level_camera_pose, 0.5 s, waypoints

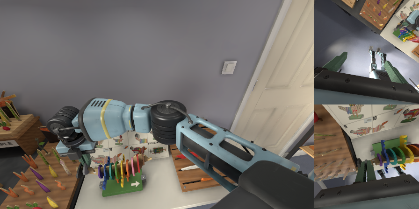R -276 452 295, 0 100 0, 99 0 15, 5. L -401 140 12, 0 100 0, 88 0 48, 110. Base. Head -28 32. Camera 600, 0 53 85, 100 0 0
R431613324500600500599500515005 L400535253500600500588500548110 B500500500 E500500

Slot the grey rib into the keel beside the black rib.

R431617324500600500599500515000
